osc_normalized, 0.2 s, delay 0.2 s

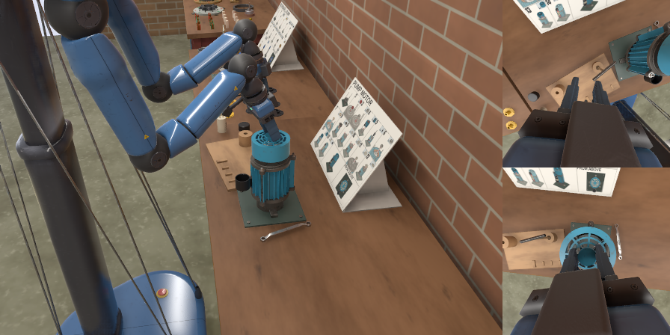R 492 4 263, 36 10 -93, 27 -96 1, 35. L 507 239 262, 23 -13 -96, -51 -86 0, 29. Base. Camera 284 -1138 906, 11 83 -55, 99 -14 -2

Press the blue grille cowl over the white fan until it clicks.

[-0.005, -0.003, -0.068, 0.000, 0.000, 0.000, 0.38, 0.000, 0.000, 0.000, 0.000, 0.000, 0.000, 0.38, 0.000, 0.000, 0.000]
